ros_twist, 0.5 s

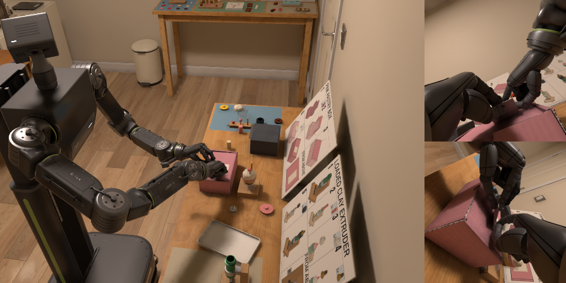R 587 27 58, 49 9 -87, 25 94 24, 0, tips 27 66 79, 22 96 100, 5 34 54, -8 32 49, -18 32 46. L 543 84 88, 83 -32 -45, -51 -11 -85, 0, tips 13 -33 104, 21 -41 105, 7 -43 105, -8 -36 47, -18 -35 42. Base. Camera 737 -993 1029, -14 78 -61, 99 14 -4

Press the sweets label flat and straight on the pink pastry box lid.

right_twist: {linear: {x: 0.000, y: 0.001, z: 0.000}, angular: {x: 0.00, y: 0.00, z: 0.00}}
right_gripper: {position: 0.000}
right_thumb: {thumb_x: 0.000, thumb_y: 0.000, thumb_z: 0.000}
right_index: {index_x: 0.004, index_y: -0.006, index_z: 0.002}
right_middle: {middle_x: 0.000, middle_y: 0.000, middle_z: 0.000}
right_ring: {ring_x: 0.000, ring_y: 0.000, ring_z: 0.000}
right_little: {little_x: 0.000, little_y: 0.000, little_z: 0.000}
left_twist: {linear: {x: 0.000, y: 0.000, z: 0.000}, angular: {x: 0.00, y: 0.00, z: 0.00}}
left_gripper: {position: 0.016}
left_thumb: {thumb_x: -0.001, thumb_y: 0.024, thumb_z: 0.000}
left_index: {index_x: -0.001, index_y: -0.024, index_z: 0.000}
left_middle: {middle_x: 0.000, middle_y: -0.018, middle_z: 0.000}
left_ring: {ring_x: 0.000, ring_y: 0.002, ring_z: 0.006}
left_little: {little_x: 0.001, little_y: 0.002, little_z: 0.006}
cmd_vel: {linear: {x: 0.000, y: 0.000}, angular: {z: 0.000}}
